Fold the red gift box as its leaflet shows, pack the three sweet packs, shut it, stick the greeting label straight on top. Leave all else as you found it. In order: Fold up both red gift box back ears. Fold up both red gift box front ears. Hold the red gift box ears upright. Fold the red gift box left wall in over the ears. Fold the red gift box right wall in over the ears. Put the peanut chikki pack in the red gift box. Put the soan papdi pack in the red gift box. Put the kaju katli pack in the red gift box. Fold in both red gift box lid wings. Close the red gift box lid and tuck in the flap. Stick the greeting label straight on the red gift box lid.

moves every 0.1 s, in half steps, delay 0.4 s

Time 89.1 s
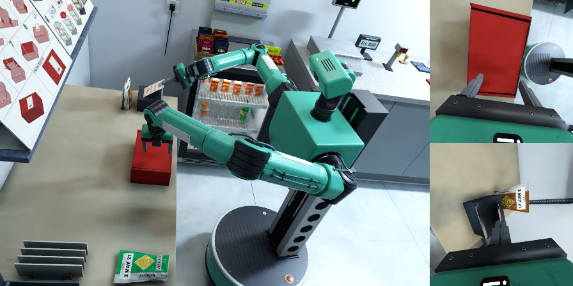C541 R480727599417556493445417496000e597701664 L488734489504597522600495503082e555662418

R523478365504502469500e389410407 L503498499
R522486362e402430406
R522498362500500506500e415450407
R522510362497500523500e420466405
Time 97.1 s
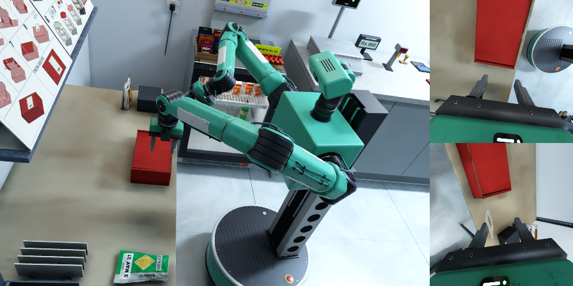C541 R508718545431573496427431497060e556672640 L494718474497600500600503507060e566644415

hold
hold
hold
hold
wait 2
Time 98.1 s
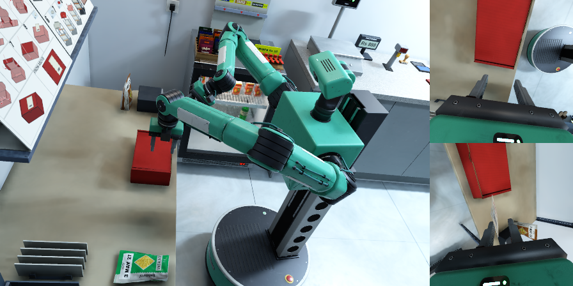C541 R508718545432573496427431497030e556671640 L494718474497600500600503507060e566644415

hold
hold
R498498488501502503500 L498502504504500502504
R491496475504504506500 L489512511510500502500
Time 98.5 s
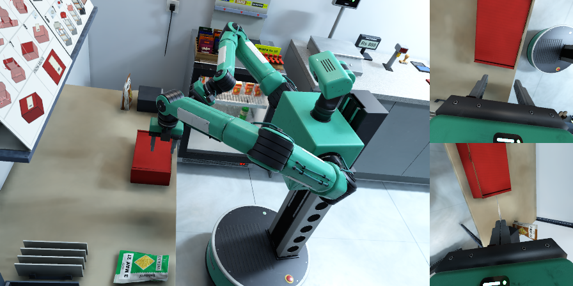C541 R508718545432573495427431497000e556672640 L494718474497600500600503507060e566644415

R481496456506506511500e452466437 L479524520518500499507
R471494438508510516500 L467536528527500498500
R467492428509512521500 L462542534532500500507
R466492424511514522500 L461544536534500501500
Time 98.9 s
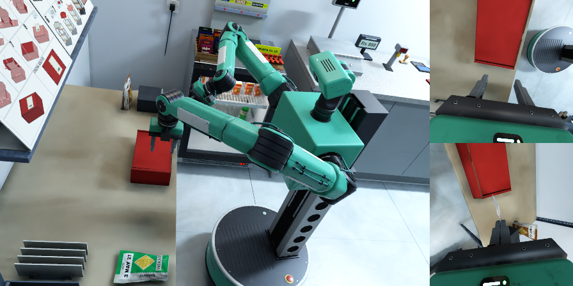C541 R508718544431572496428431497000e555671639 L494718475496600501600504507064e566644415

R468494424509512521500 L467534532530500501500
R468496424508510518500e450484384 L478524523522500500500
R472504426505508513500e460492393 L489512515513500501500
R475514425503504508500e465504399
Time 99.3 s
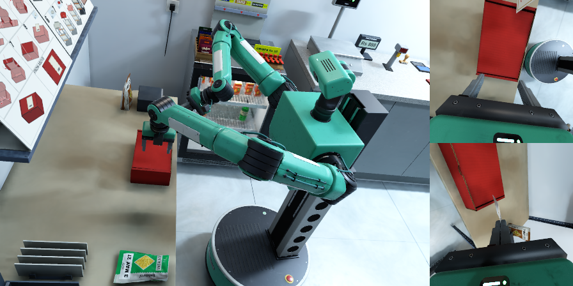C541 R502717533424565504435424498000e543664622 L487725481497598518600501507078e561654413

R480518433e473512424 L502498501502500501503
R486516451499500502500e481512447
R494508474
R499504491
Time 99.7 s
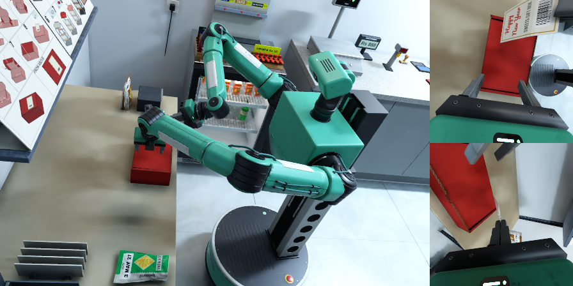C541 R494717517417555514445417498000e532660598 L482731486498594533600500508078e557664412

hold
hold
hold
hold
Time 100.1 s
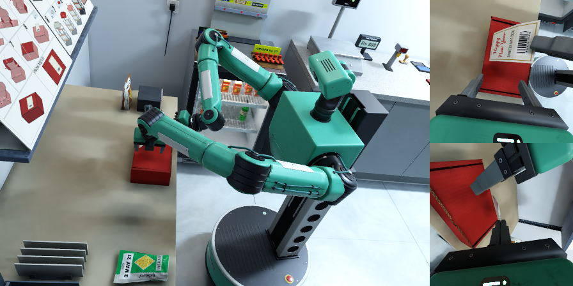C541 R491721506417553515446416498000e527661586 L482731486497594534600500508081e557664412

hold
hold
hold
R502498501
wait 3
R505506498500504500500
R508516497500506500500
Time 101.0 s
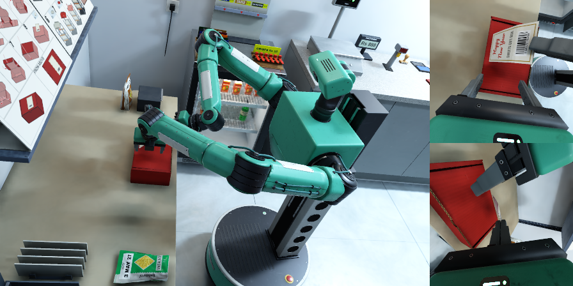C541 R490721506417553515446416498000e527662586 L482731486497594534600500508081e557664412

R510526497
R513532501
R523540503
R530544501
R528544501
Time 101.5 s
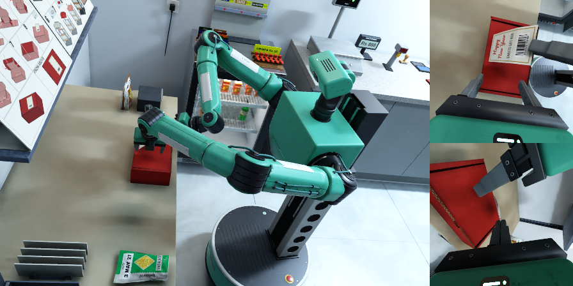C541 R491723506417553517446416499000e526662584 L482731486497594534600500508081e557664412

R520540499
R513532501
R508524501
R506512500
